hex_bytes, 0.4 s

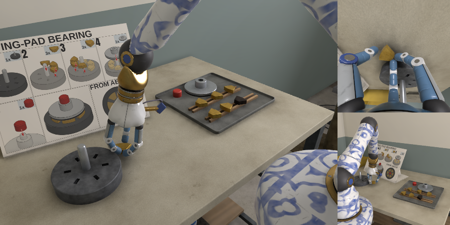R -132 453 556, -22 97 -5, -1 -6 -100, 29, tips 0 -47 146, 10 6 147, -8 4 145. Base. Camera 479, -1 53 85, 100 3 0

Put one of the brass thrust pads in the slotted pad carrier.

7F480480B800800800D928008478017C87E88057D581E7FD800800800
